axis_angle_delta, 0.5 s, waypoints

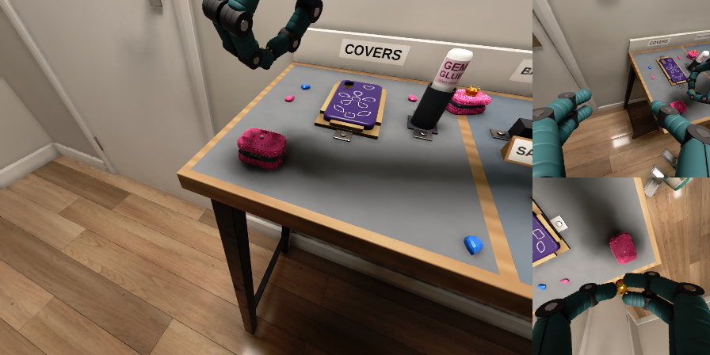R 438 -30 113, 10 18 -98, -64 77 8, 6, tips 0 -13 130, 12 10 131, -12 8 130. L 519 195 248, 52 -56 -64, -73 -69 1, 75, tips 0 46 146, 12 -45 147, -12 -45 147. Base. Head -6 45. Camera 190 -8 193, 71 -7 -70, -10 -99 0

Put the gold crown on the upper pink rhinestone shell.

right position: -0.3 2.0 -4.2; rotation: -0.78 0.38 0.50 13.6; gripper: 0.0; thumb: 0.0 0.4 -0.2; index: 0.0 -0.5 -0.3; middle: 0.0 -0.1 -0.1
left position: 0.0 0.0 0.0; rotation: -0.75 -0.31 -0.59 0.1; gripper: 7.5; thumb: 0.0 0.0 0.0; index: 0.0 0.0 0.0; middle: 0.0 0.0 0.0
base: 0.0 0.0 0.0
head: 0.1 0.0
